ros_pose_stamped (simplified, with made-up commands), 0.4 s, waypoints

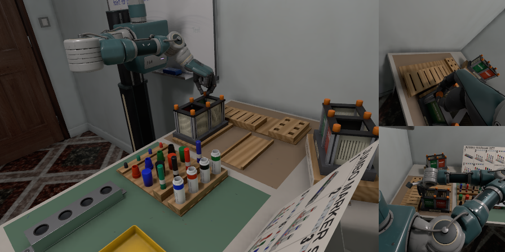R 419 -2 143, 0 4 -100, 82 58 2, 8, tips 14 36 124, 24 59 126, 6 59 125, -10 42 57, -22 42 51. Base. Camera 1055 -723 490, -64 62 -46, 72 69 -8
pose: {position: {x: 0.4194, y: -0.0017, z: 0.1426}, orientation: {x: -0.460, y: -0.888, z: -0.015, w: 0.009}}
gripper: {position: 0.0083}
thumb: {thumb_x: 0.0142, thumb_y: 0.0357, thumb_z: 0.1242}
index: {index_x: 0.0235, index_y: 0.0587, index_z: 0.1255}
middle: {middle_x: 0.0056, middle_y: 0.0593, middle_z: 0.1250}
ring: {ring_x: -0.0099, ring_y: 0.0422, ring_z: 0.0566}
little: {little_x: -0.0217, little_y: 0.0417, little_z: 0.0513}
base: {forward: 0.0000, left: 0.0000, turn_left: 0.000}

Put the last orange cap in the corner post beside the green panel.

pose: {position: {x: 0.4196, y: -0.0014, z: 0.1445}, orientation: {x: -0.460, y: -0.888, z: -0.015, w: 0.009}}
gripper: {position: 0.0118}
thumb: {thumb_x: 0.0142, thumb_y: 0.0344, thumb_z: 0.1243}
index: {index_x: 0.0238, index_y: 0.0610, index_z: 0.1258}
middle: {middle_x: 0.0056, middle_y: 0.0614, middle_z: 0.1251}
ring: {ring_x: -0.0100, ring_y: 0.0424, ring_z: 0.0565}
little: {little_x: -0.0209, little_y: 0.0409, little_z: 0.0520}
base: {forward: 0.0002, left: 0.0000, turn_left: 0.000}
